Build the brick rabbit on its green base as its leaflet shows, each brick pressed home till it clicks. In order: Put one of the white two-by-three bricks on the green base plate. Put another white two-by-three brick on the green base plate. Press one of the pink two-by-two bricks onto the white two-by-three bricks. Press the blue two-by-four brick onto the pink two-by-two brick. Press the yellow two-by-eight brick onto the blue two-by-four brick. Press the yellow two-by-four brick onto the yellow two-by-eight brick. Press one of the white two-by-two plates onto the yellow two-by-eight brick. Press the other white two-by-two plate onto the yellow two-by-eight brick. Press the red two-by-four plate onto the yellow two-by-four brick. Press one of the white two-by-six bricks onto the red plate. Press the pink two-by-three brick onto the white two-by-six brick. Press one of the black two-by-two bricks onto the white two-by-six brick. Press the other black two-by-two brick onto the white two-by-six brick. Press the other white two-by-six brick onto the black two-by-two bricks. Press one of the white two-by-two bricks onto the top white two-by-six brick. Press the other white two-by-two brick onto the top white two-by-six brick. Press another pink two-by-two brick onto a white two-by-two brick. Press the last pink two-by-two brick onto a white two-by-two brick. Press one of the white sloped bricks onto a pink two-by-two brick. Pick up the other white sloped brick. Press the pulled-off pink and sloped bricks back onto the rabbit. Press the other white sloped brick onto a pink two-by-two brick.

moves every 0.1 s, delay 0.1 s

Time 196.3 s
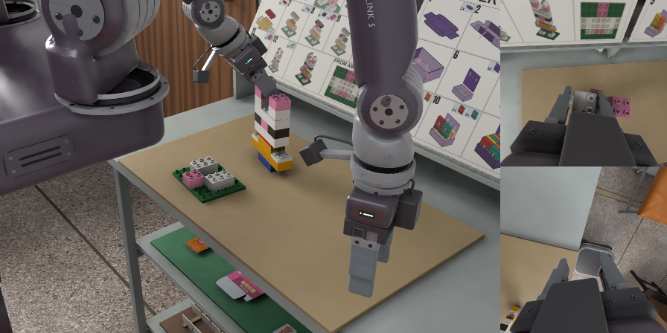C530 R535622392499600500456500410061e513498397 L508622531549584521539500408046e452510508

L495501500493500518500
L495501499492500518500
L495501498492500518500
L495500498493500518500
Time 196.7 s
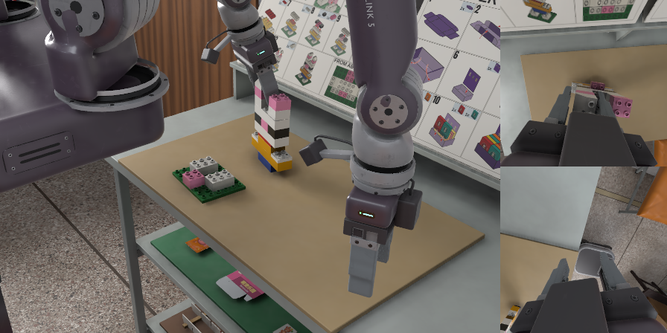C530 R535622392499600500456500410061e513498397 L507622531525596510539500408046e457509510

L495501499494500516500
L496501499495500512500
L497501499497500507500
L497500500499500503500
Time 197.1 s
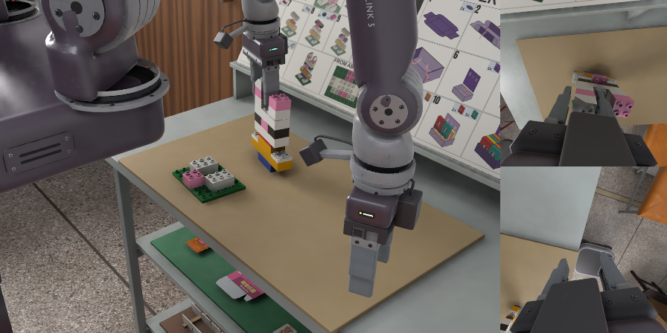C530 R535622392499600500456500410061e513498397 L505623530503600501539500408046e462513512

hold
hold
hold
hold
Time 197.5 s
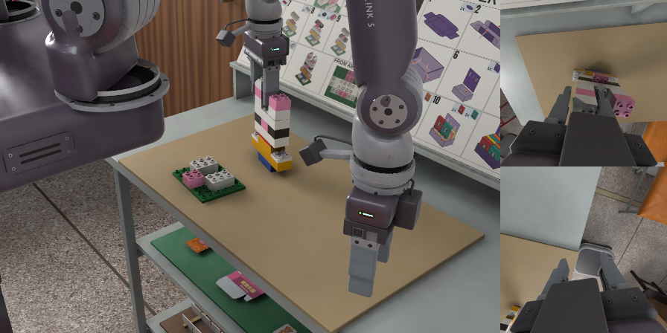C530 R535622392499600500456500410061e513498397 L505623530500600500539500408046e462514512

hold
hold
L499501500
L500502500
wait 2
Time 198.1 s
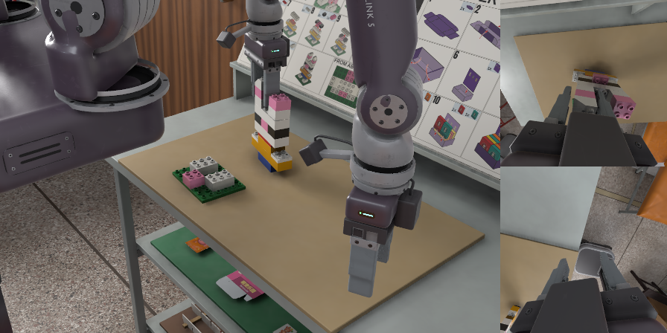C530 R535622392499600500456500410061e513498397 L505624530500600500539500408046e463514512

hold
L499499500499500500460
L499500500499500500460
L499500501500500500460
L499499501500500500490
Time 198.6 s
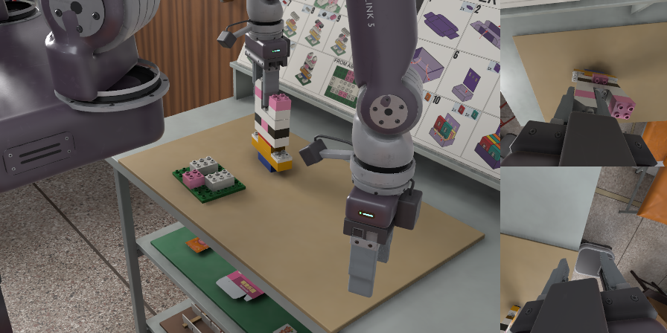C530 R535622392499600500456500410061e513498397 L505624530500600499539500408035e463515512

L499499500500500500490
L498500500500500500490
L498498500
L498495500
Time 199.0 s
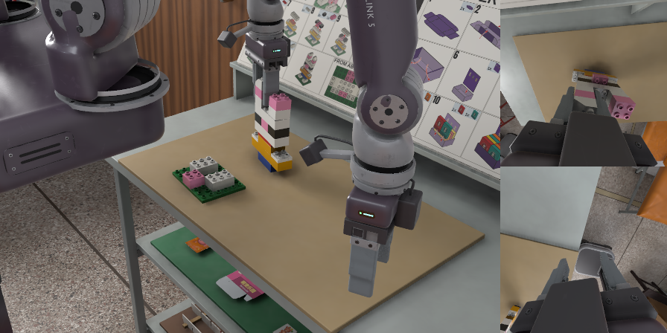C530 R535622392499600500456500410061e513498397 L505624530500600500539500408036e463515512

L499490500
L499484500
L495481498500499500500
L490480495
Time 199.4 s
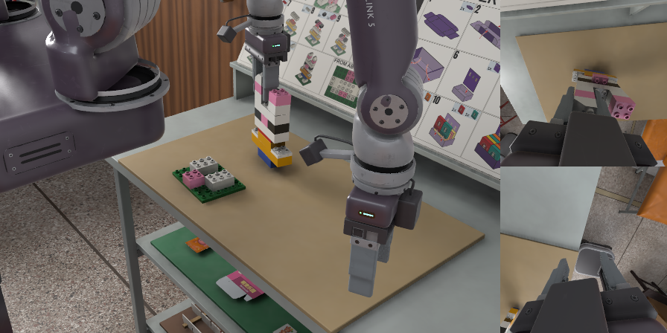C530 R535622392499600500456500410061e513498397 L505620530500600500539500408036e462512512

L481482491500498500500
L472485486500497500500
L465491482500496500500
L461496480500495500500
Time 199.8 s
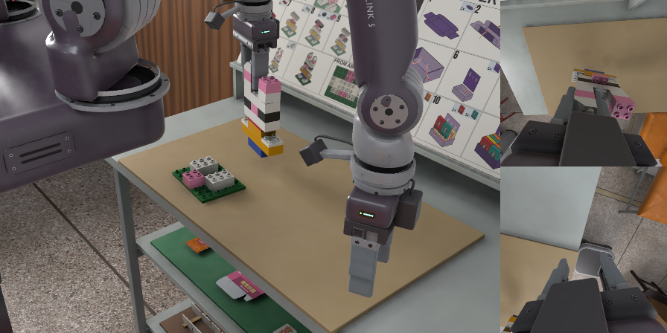C530 R535622392499600500456500410061e513498397 L498613527500600500542500409036e457503509

L460499480499495500500
L461501481499496501500
L466503483499496501500
L472504486
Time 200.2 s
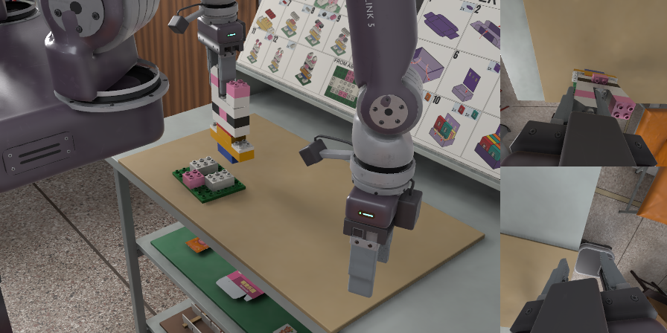C530 R535622392499600500456500410061e513498397 L483613518501600500548500412036e449495505

L479504490500498500500
L485504493500498500500
L491503496
hold
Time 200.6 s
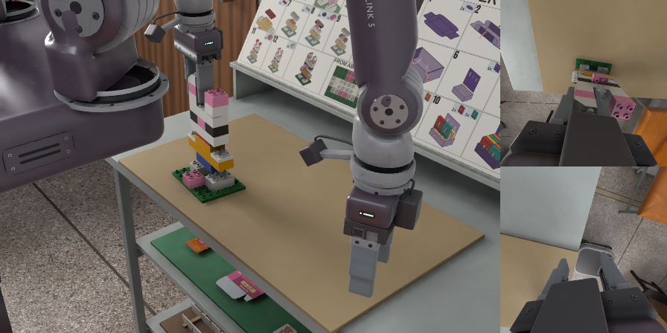C530 R535622392499600500456500410061e513498397 L474615513501600500551500414036e447494503

hold
L498499500
hold
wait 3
L498500499500499500500
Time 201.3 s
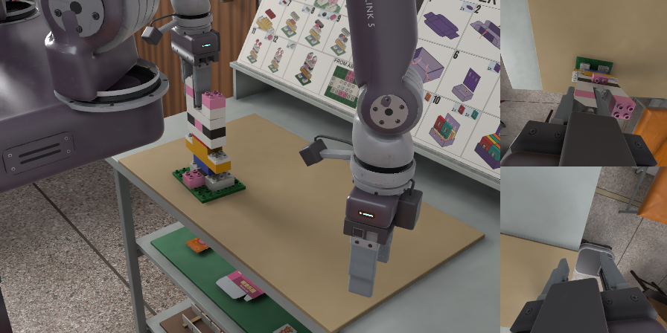C530 R535622392499600500456500410061e513498397 L473615513500600500551500414036e447494503

L497502499500498500500
hold
L498500500
hold
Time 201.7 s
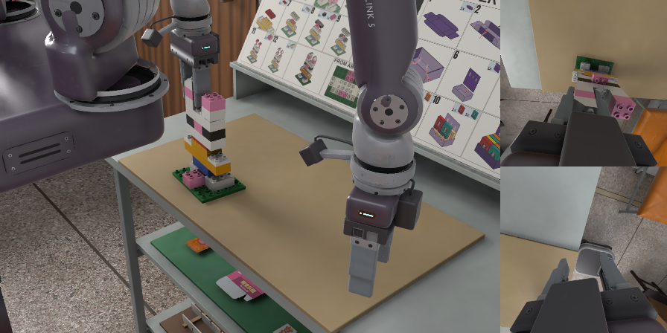C530 R535622392499600500456500410061e513498397 L473616512500600500553500415036e447495503

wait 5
L499500500
hold
L499500501
hold
L498500500
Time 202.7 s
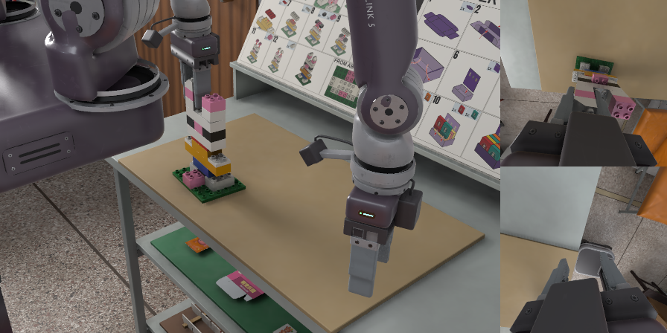C530 R535622392499600500456500410061e513498397 L473617512500600500553500415036e447495503

hold
L499499499
hold
L499500500
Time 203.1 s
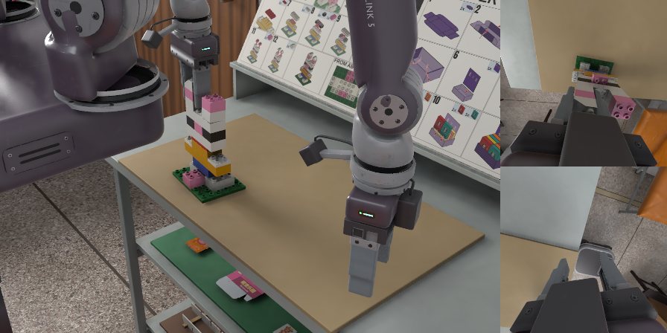C530 R535622392499600500456500410061e513498397 L473617512500600500553500415036e447495503

L498503500
L498507500
L498508500
L498506500
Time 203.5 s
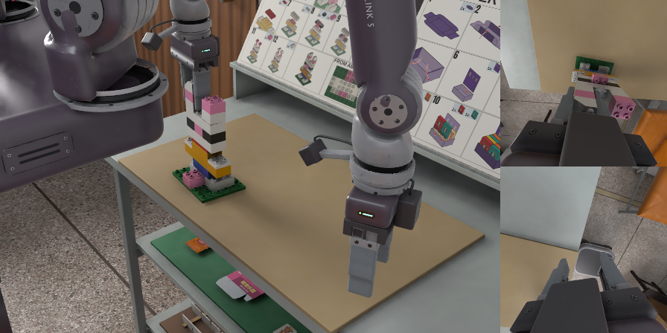C530 R535622392499600500456500410061e513498397 L473618512501600500553500415036e448496503

L498504500
L498501500
hold
hold
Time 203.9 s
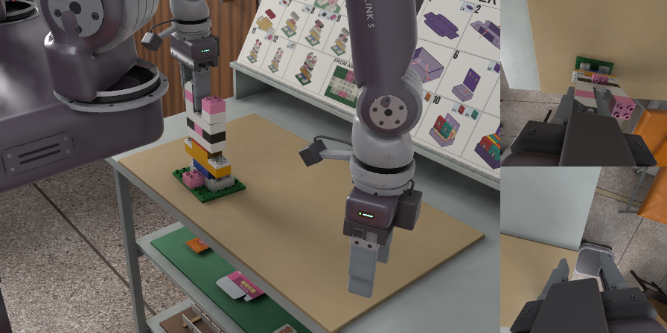C530 R535622392499600500456500410061e513498397 L473618512501600500553500415036e448496503

hold
L498501499500500500511
hold
hold
hold
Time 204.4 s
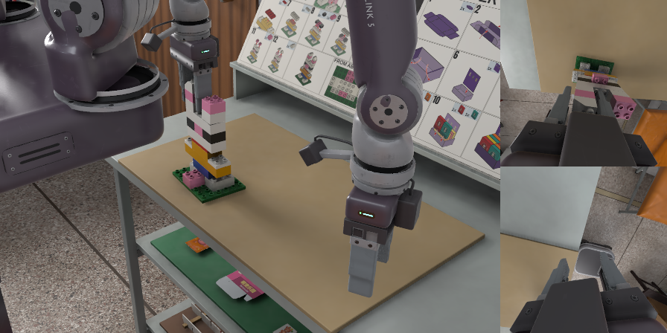C530 R535622392499600500456500410061e513498397 L472618512500600500553500415047e448496503

L499498501
L499495501
L499491500
L498482500
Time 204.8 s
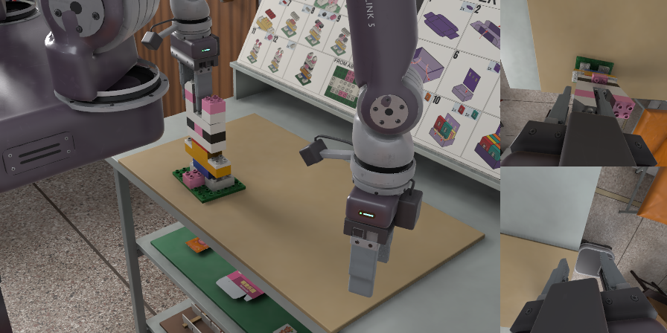C530 R535622392499600500456500410061e513498397 L473617512500600500553500415047e448496503

L498475500
L499471500
L500470500
L502476496
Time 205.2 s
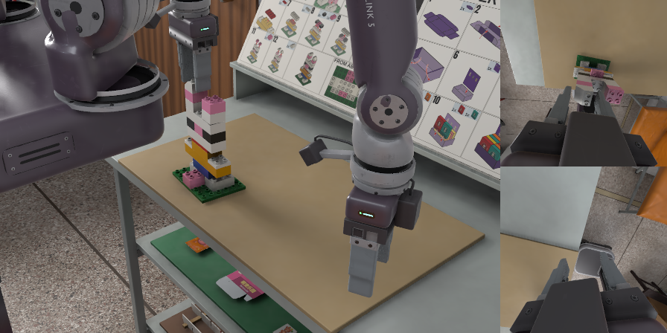C530 R535622392499600500456500410061e513498397 L473606512501600500553500415047e442489501

L505483490
L510493482
L514501476
L515510474
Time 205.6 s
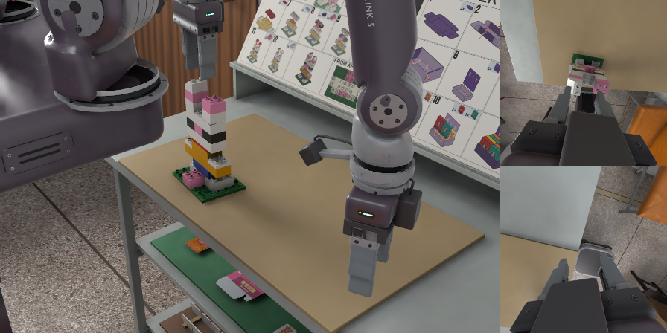C530 R535622392499600500456500410061e513498397 L476601507500600501553500415047e440484497

L513514477499499500500
L507510486
hold
hold
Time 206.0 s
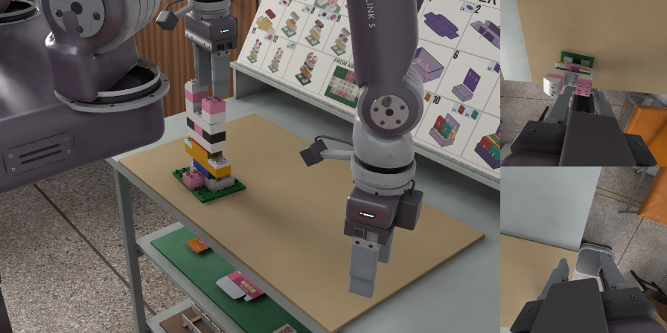C530 R535622392499600500456500410061e513498397 L481605499500600500554500416047e445488493

hold
hold
hold
L499500499500500500460
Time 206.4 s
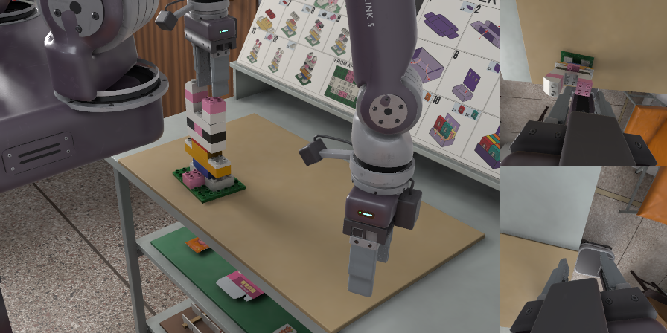C530 R535622392499600500456500410061e513498397 L481605499500600500554500416047e445488493

L499500500500500500460
L498499500500500500474
hold
L499501500
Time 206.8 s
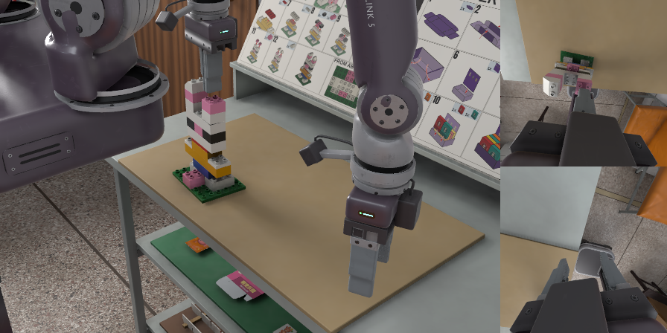C530 R535622392499600500456500410061e513498397 L481605499500600500554500416000e446488493

L499505500
L499507501
L499506501
L498507500
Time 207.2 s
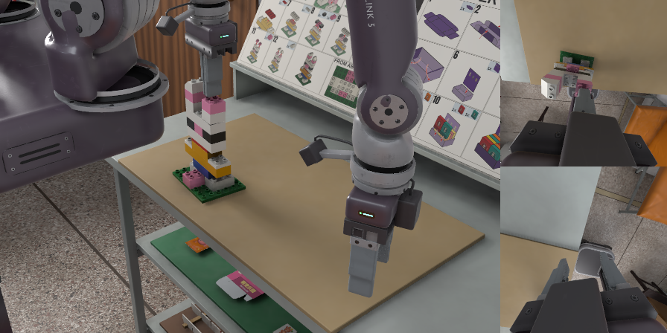C530 R535622392499600500456500410061e513498397 L481607499500600500554500416000e447489493

L498509500
L498508500
L498508500
L499507501
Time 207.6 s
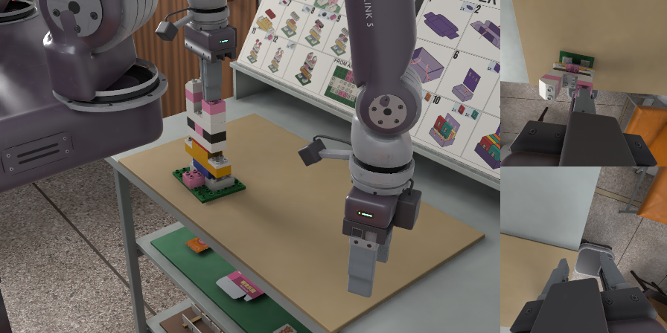C530 R535622392499600500456500410061e513498397 L481609499500600500554500416000e448491493

L500503501
L500501502
hold
hold
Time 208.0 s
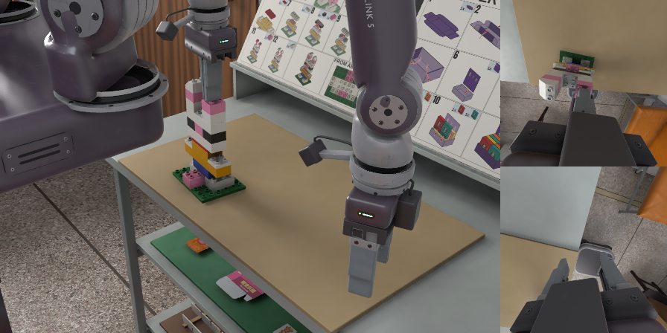C530 R535622392499600500456500410061e513498397 L481609499500600500554500416000e448491493

hold
R509499506499498495492 L499496500
R520499513498495489500 L499490500
R531498520497493484500 L499481501
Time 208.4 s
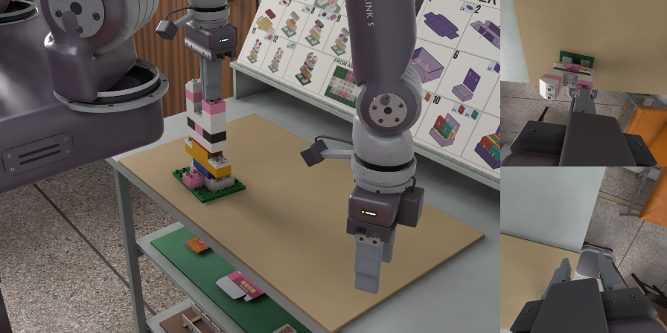C530 R538622394504600499458501409053e513498398 L481608499500600500554500416000e448491493

R538498525497492481500 L499475502
R542498528498493479500 L502473509500501500500
R543498530500495478500 L506474518500504500500
R540499533505504477500 L511483529500513500500
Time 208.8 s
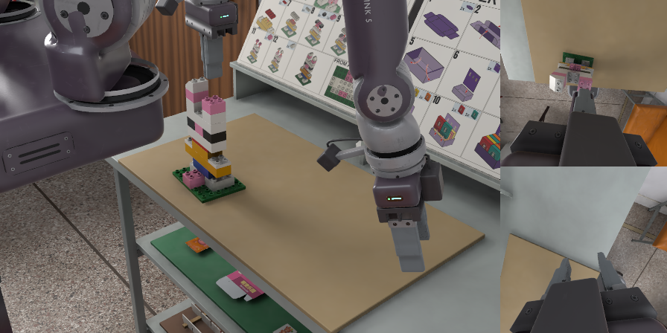C530 R554622404531595498469508405053e514500406 L482598501500600500553500415000e442485493

R537500535512514478500 L515491537500523500500
R533502540517518482500 L516498541500529501500
R527504544520518486500 L516501543501531500500
R520506546521517490500 L516503544501532500500
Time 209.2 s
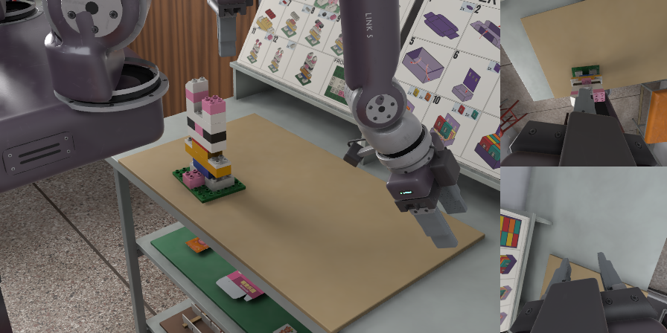C530 R569623420556583504457533416053e516507414 L488594517500600499522499402000e444485500

R514507548522516494500 L515505544501532500500
R508508550523516497500 L514512542501532499500
R504509551523517498500 L512521538501532499500
R500510551524517499500 L508532529501532500500
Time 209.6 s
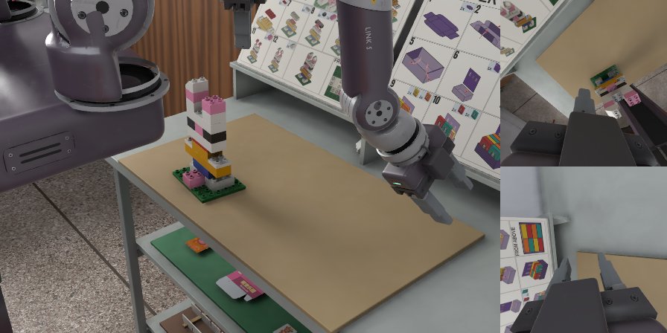C530 R575627441564576514442559444053e518515425 L495598535500600499475499403000e449492510

R498510551524516500500 L505540520501532500500
R496511550525516501500 L501545513501532499500
R494511550526516502500 L499546508500532499500
R490512550526515503500 L498547506500532499500
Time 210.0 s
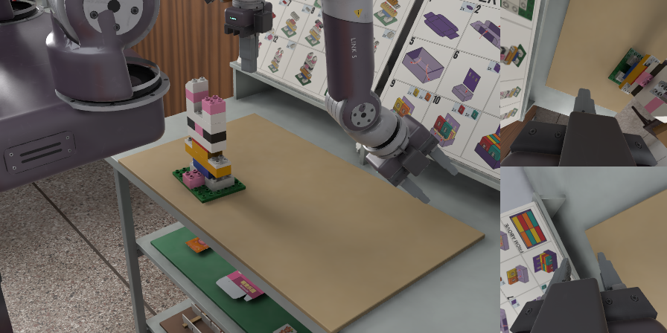C530 R574632462568570523432572483053e517523438 L497615543499600499434499425000e456505518

R488512550526514504500 L498547506501532499500
R485512549526514505500 L498548506501532499500
R483513547526514506500 L498546505501531499500
R481513547527513507500 L498542504501527499500
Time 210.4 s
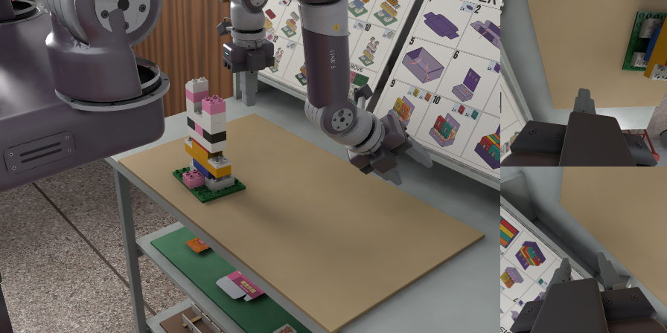C530 R569637483569564534428565524053e513532449 L497635546499600499407499462000e460521523

R480513547527513508500 L498535504500522499500
R479513546527513509500 L498526503500513499500
R478513546527512510500 L499519501501505499500
R477512545527512511500 L499510500
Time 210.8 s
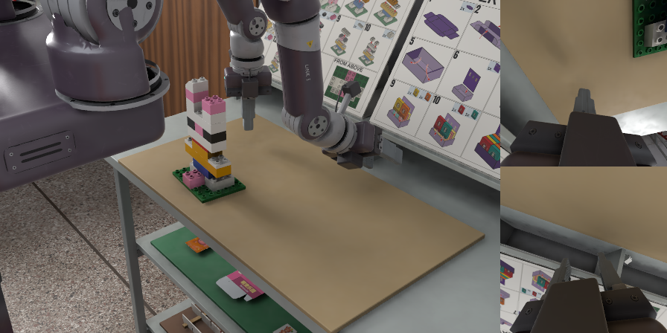C530 R561643503569558543430540559053e505542459 L496649548499600499401499488000e462534525

R476511543525511511500
R476509539519507509500 L499499499500500500500
R478508534512502506500
R482505528507499503500
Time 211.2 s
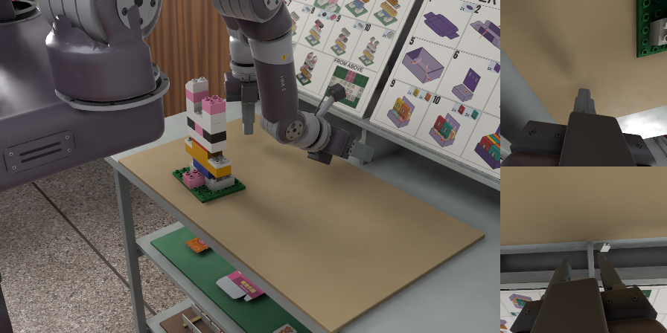C530 R551647520567553552435509576053e497552467 L496650548500600500401500489000e462537525

R485504520
R489502513501498501500
R494501507
R497499504501499500500
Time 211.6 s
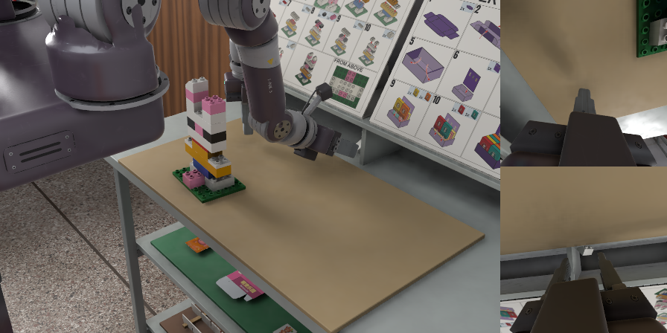C530 R545649528565552555434504575053e492556470 L496650548500600500401500489000e462537525

hold
hold
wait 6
R500499498 L500499499
hold
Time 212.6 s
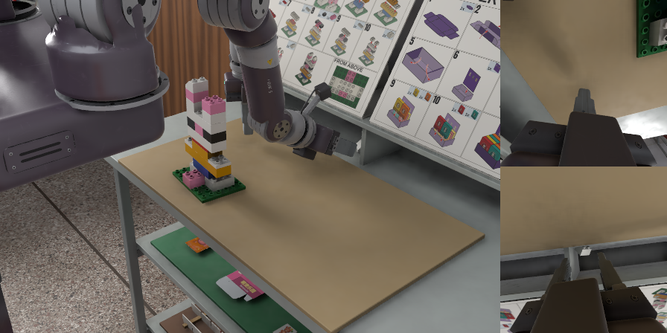C530 R545649529565552556434504575053e492557470 L496650548500600500401500488000e462537525

hold
R500499499
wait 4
R499501505501501500500e494509497
R498503510502502499500
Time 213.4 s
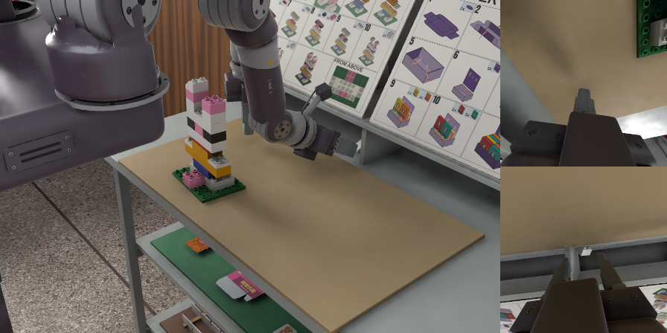C530 R545649529565552555434504575053e492557470 L496650548500600500401500489000e462537525

R501506512502503499500
R507507512503505500500
R513508513503506500500
R516507513503506499500
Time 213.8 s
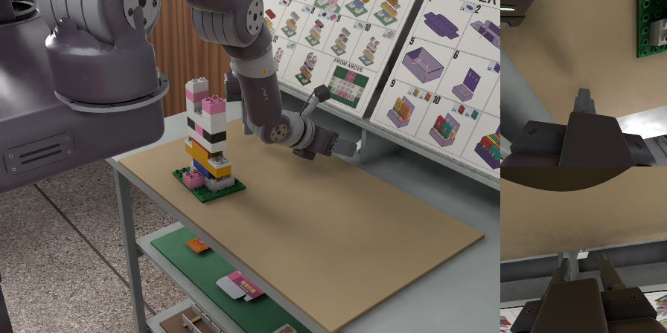C530 R546652534568550554437501578053e490564471 L496650548500600500401500489000e462537525

R517505511502506498500
R516503510502505498500
R514501508501504499500
R511500506
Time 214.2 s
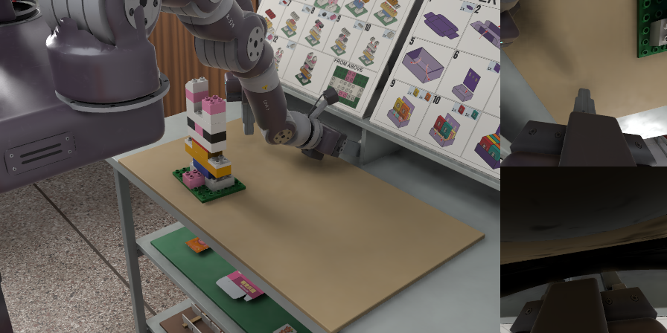C530 R554655540573546550444500583053e490574471 L496650548500600500401500489000e462537525

R509499504500502500500
R507499503
R506498502500501500500
R504498502
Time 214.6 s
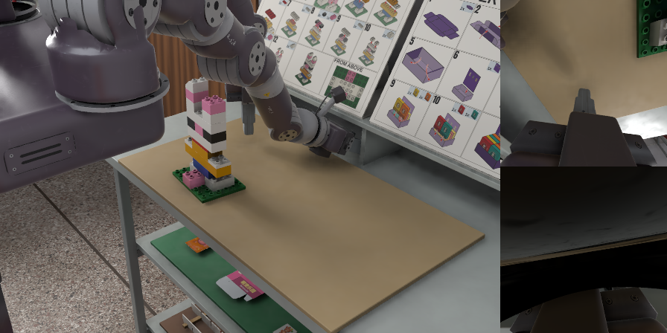C530 R558655542575546547447500585053e491579471 L496650548500600500401500489000e462537525

R503499501
R502499500
hold
hold
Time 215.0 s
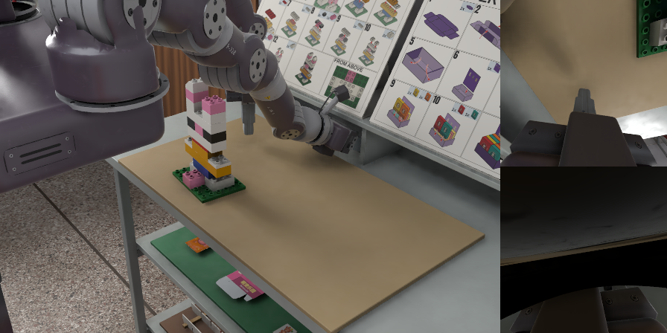C530 R559655543575547547447500585052e491582471 L496650548500600500401500488000e462537525

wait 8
R500498498
hold
hold
R500498498501500500497
hold
R499498498500500500497
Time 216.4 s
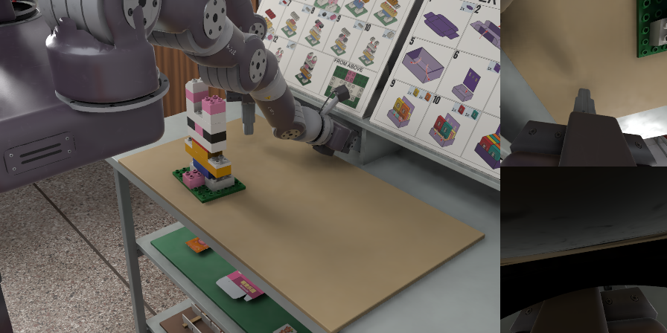C530 R560655543575546547447499585049e491582471 L496650548500600500401500488000e462537525

hold
R499499499500500500497
hold
R499498498500500500497
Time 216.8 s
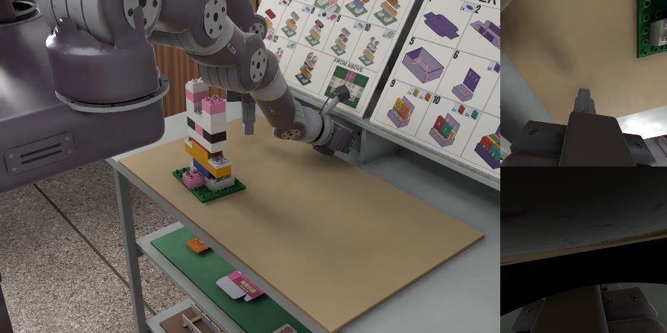C530 R560655543575546547447499585043e491581471 L496650548500600500401500489000e462537525

hold
R499499498500500499497
hold
R499498499500500500497
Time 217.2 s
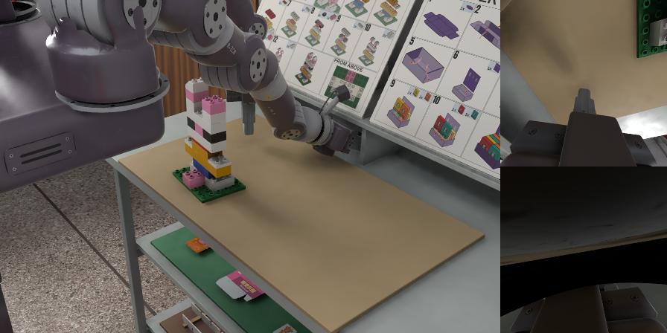C530 R560655543575546547447499585037e491582471 L496650548500600500401500489000e462537525

hold
R499498499500500500497
R499499498
R499499498500500500497
